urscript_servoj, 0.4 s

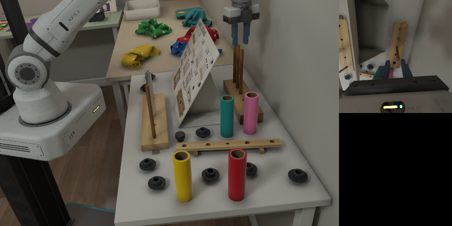R joints -34 48 58 0 74 90, 631 383 249, 0 0 -100, 83 56 0, 30. Torso joints 531. Camera 734 -673 623, -30 80 -53, 95 29 -9
servoj([-0.5916, 0.8367, 1.0200, -0.0018, 1.2887, 1.5643])
rq_move(186)
set_torso([0.531])

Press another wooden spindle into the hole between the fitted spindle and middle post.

servoj([-0.5963, 0.8619, 0.9979, -0.0066, 1.2778, 1.5997])
